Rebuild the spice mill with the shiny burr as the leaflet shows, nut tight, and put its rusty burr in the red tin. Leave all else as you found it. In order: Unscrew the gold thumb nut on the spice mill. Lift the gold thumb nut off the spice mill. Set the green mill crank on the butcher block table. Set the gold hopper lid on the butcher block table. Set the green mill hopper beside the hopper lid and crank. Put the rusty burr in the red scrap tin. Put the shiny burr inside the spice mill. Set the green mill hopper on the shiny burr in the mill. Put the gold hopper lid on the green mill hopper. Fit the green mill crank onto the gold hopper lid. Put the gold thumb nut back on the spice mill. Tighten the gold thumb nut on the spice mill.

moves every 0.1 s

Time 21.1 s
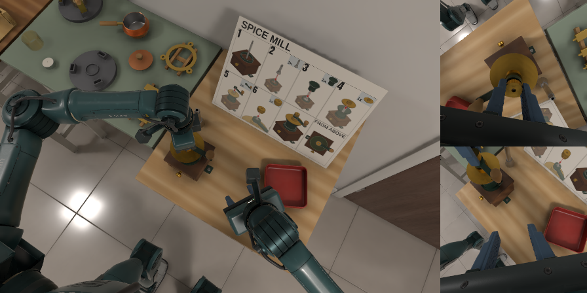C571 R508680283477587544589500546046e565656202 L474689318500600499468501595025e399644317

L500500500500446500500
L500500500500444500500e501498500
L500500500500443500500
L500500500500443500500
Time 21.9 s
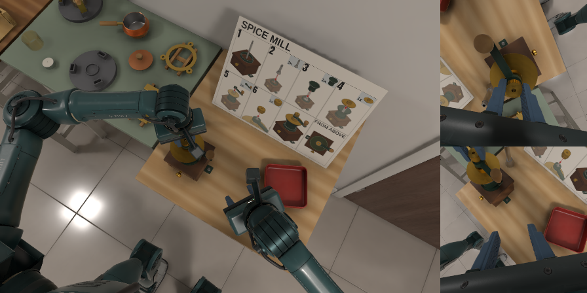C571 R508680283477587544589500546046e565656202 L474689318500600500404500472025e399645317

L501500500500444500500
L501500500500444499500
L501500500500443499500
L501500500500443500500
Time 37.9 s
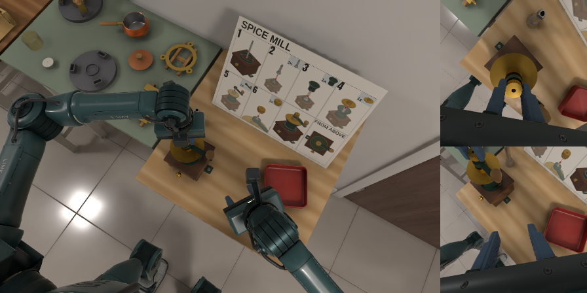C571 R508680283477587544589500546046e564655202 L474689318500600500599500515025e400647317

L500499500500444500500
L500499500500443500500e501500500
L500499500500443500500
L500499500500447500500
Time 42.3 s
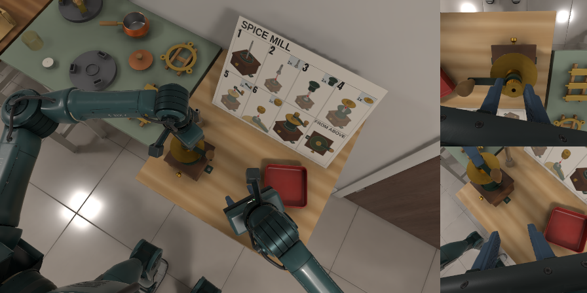C571 R508680283477587544589500546046e565655202 L474689318500600500436501577035e399644317

L500499500501556500500
L500499500501544500500
L500500500500522500500
hold
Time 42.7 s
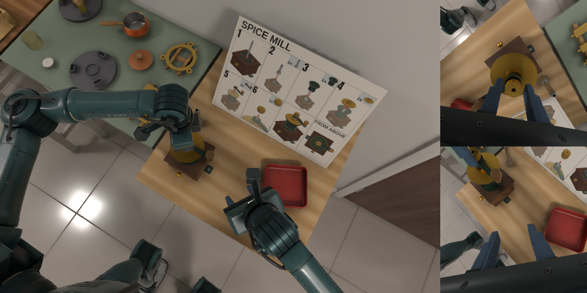C571 R508680283477587544589500546046e565655202 L474688318500600500482500598035e399643317

hold
L500500500500500500481
hold
hold
hold
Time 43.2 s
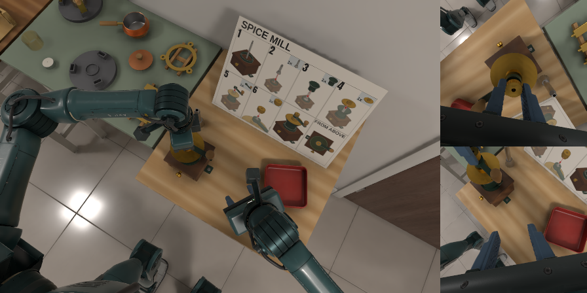C571 R508680283477587544589500546046e565655202 L474688318500600499482501598025e399643317

hold
hold
L500500500500488500500
L500500500500467500500
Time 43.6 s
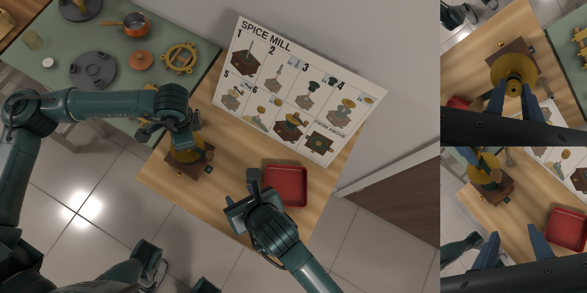C571 R508680283477587544589500546046e565655202 L474688318500600500469500595025e399643317

L500500500500451500500
L500500500500446500500
L500500500499446500500
L500499500499446500500
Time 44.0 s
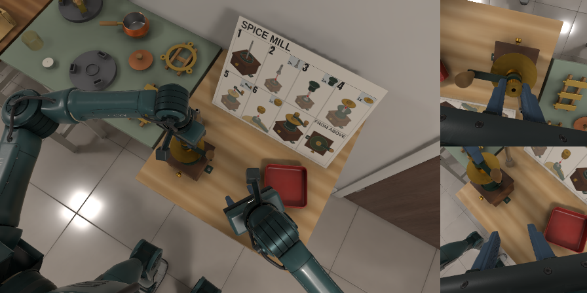C571 R508680283477587544589500546046e565655202 L474688318500600500411500546025e399644317

L500499500500445500500
L500499500500445500500
L500499500499445500500
L500499500499445500500
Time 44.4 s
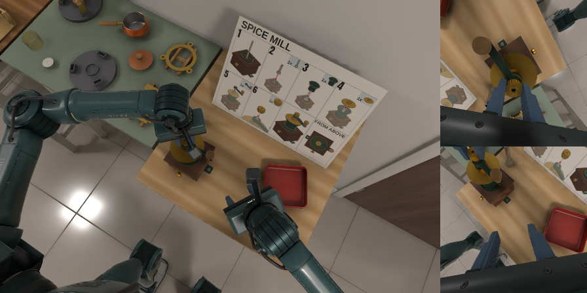C571 R508680283477587544589500546046e565655202 L474688318500600500403500477025e399645317

L500499500500446500500
L500499500500446500500e500498500
L500499500500445500500
L500499500500445500500
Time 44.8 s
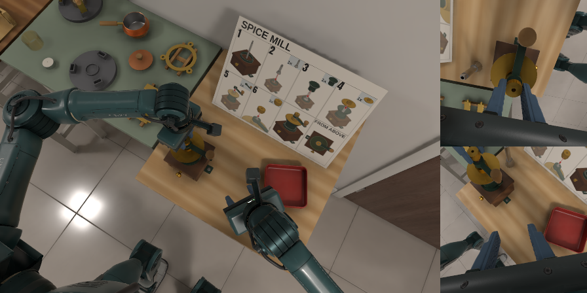C571 R508680283477587544589500546046e564655202 L474688318500600500457500410025e399644317

L500500500500446500500
L500500500500446500500
L500500500500445500500
L500499500500444500500
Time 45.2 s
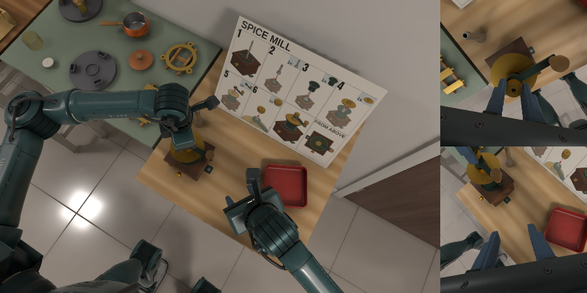C571 R508680283477587544589500546046e564655202 L474688318500600500535500406025e400645317

L500498500500444500500
L500498500500444500500
L500498500500444500500e499498501
L500498500500443500500
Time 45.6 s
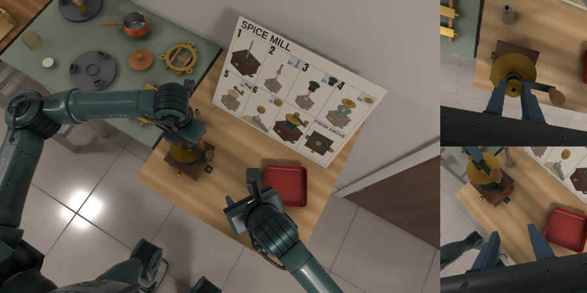C571 R508680283477587545589500546046e565656202 L474687318500600500588500453025e400645317

L500498500500455500500
L500498500499478500500
hold
L500501500
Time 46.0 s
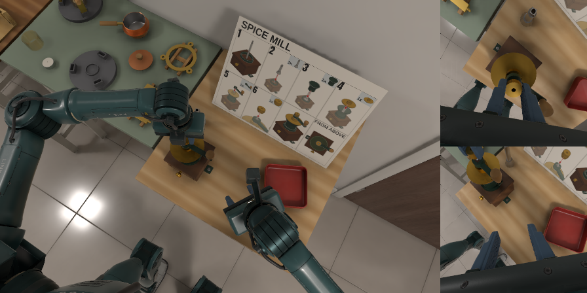C571 R508680283477587544589500546046e565656203 L474687318500600499600500492025e400645317

hold
hold
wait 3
L500498500
L500495500
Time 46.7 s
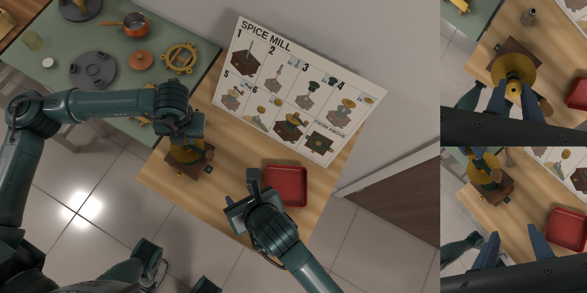C571 R508680283477587544589500546046e565656202 L474687318500600499600500491025e400645317

L500492500
L500491500501500499500
L503492506501500495500
L506492514501500490500
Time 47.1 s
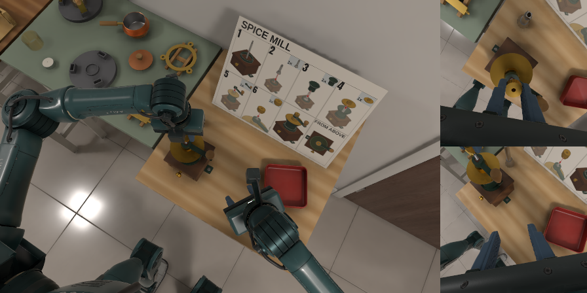C571 R508680283477587544589500546046e565656202 L475683318503600500600497491025e399644317

L509493531501500487500
R498500502 L513494546501500485500
R491498509500498500500 L516494554501500482500
R482495519500496500500 L516495555502500481500
